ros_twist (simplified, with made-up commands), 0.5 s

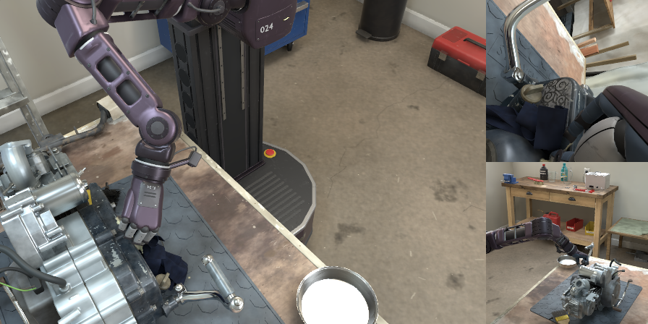R 369 -546 164, -22 -40 -89, 87 -50 1, 0, tips 13 32 104, 14 44 105, 5 36 57, -8 35 51, -18 33 46. Camera 843 -685 851, -53 42 -74, 63 77 -1

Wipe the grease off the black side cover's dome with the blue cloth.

twist: {linear: {x: -0.031, y: 0.002, z: 0.012}, angular: {x: 0.00, y: 0.00, z: 0.00}}
gripper: {position: 0.000}
thumb: {thumb_x: 0.000, thumb_y: 0.000, thumb_z: 0.000}
index: {index_x: 0.000, index_y: 0.000, index_z: 0.000}
middle: {middle_x: 0.000, middle_y: 0.000, middle_z: 0.000}
ring: {ring_x: 0.000, ring_y: 0.000, ring_z: 0.000}
little: {little_x: 0.000, little_y: 0.000, little_z: 0.000}
